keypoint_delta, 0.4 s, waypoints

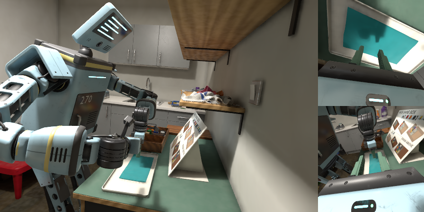R -90 238 646, 9 17 98, 100 -1 -9, 39. L -74 389 864, -1 100 1, 4 1 -100, 42. Base. Camera 1259, 1 15 99, 100 -9 0

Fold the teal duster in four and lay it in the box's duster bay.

R500500500 L507497476492500500511500499 B500500500
